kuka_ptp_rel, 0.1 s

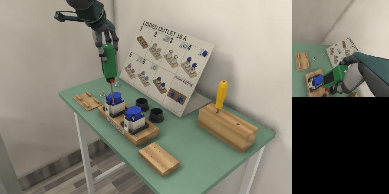R joints 53 34 120 -11 -6, 388 -410 271, -5 -4 -100, 68 -74 0, 43, tips 8 18 124, 25 74 126, 7 79 125. Torso joints 838. Base. Camera -371 -174 608, 75 -38 -54, -44 -90 1

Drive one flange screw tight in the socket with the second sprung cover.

PTP_REL {A1 0.18, A2 -0.19, A3 0.15, A4 -0.08, A5 0.50}
GRIP(27.7)
